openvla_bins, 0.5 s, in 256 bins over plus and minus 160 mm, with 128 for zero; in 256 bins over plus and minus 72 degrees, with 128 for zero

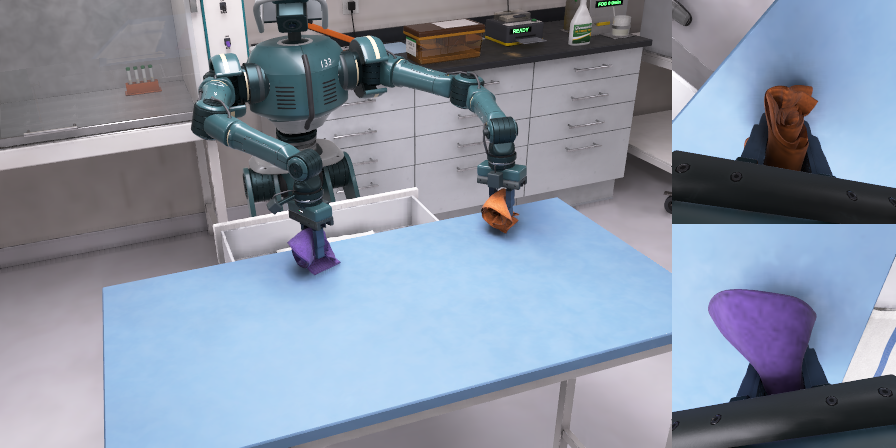R -50 60 1581, 9 91 41, -62 -27 74, 30. L 415 -34 1703, 10 90 42, 78 19 -60, 29. Base. Camera 1648, -5 -89 -45

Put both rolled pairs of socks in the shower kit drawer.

90 77 141 128 138 133 68 72 80 139 129 144 137 67 128 128 128
